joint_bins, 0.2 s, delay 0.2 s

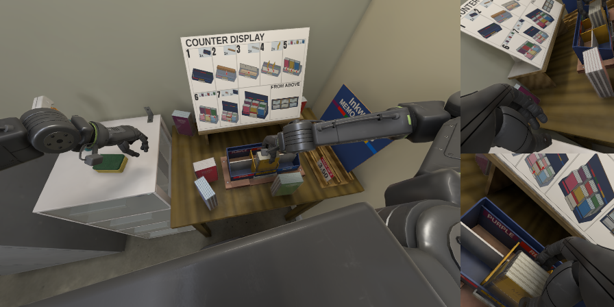R joints 96 70 -123 139 39 -66 89, 385 -233 98, -14 4 -99, 98 -10 -14, 38, tips 12 14 104, 20 65 105, 5 65 105, -9 36 47, -18 35 43. L joints 112 63 -124 121 87 -36 8, 462 179 179, 0 0 -100, -64 77 0, 13, tips 13 -27 105, 20 -52 106, 5 -52 105, -8 -34 55, -18 -32 50. Torso joints 767. Base. Head -15 57. Camera 121 -18 592, 53 -14 -84, -26 -97 0

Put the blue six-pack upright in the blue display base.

128 128 128 128 128 128 128 149 128 127 128 128 128 128 128 128 128 128 127 131 128 127 130 128 128 128 128 128 128 128 41 128 128 128 128 128 128 128 128 128 128 128 128 128 128 128 128 128 128 128 128 128
